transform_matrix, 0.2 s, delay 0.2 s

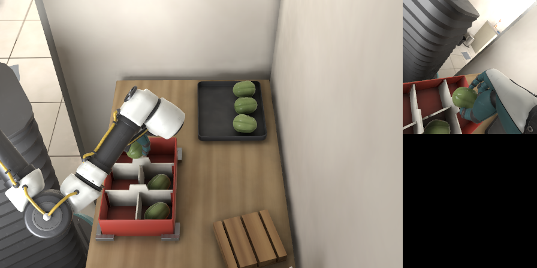R 351 -276 159, 2 11 -99, -21 97 10, 29, tips 15 16 124, 15 76 125, 6 45 63, -10 42 56, -22 42 51. Base. Camera 62 -1088 1140, 34 57 -74, 86 -52 0
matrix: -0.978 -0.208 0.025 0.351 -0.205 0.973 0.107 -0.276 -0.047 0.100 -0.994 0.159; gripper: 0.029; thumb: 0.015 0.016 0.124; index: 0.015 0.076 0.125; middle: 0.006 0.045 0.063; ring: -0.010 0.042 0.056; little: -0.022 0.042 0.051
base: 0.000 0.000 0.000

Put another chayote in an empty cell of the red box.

matrix: -0.924 -0.382 -0.001 0.292 -0.379 0.918 0.120 -0.291 -0.045 0.111 -0.993 0.134; gripper: 0.014; thumb: 0.015 0.030 0.122; index: 0.016 0.063 0.123
